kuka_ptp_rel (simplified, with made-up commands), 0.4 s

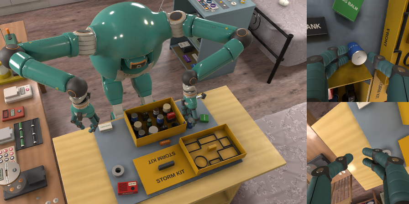R joints 142 98 -102 116 108 -87 -18, 454 -326 908, 1 0 -100, 46 89 0, 18, tips 0 -18 146, 12 17 147, -12 17 147. L joints 118 69 -95 128 -112 70 90, 481 154 758, 31 0 -95, 95 -1 31, 37, tips 0 27 145, 12 -26 146, -12 -26 146. Torso joints 335. Base. Camera 1184 -361 1893, -59 26 -76, 37 93 3

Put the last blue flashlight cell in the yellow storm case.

R: GRIP(17.3)
L: GRIP(24.4)
L: SET_thumb({thumb_x 0.0, thumb_y -7.9, thumb_z 0.0})
L: SET_index({index_x 0.0, index_y 6.1, index_z 0.0})
L: SET_middle({middle_x 0.0, middle_y 6.1, middle_z 0.0})
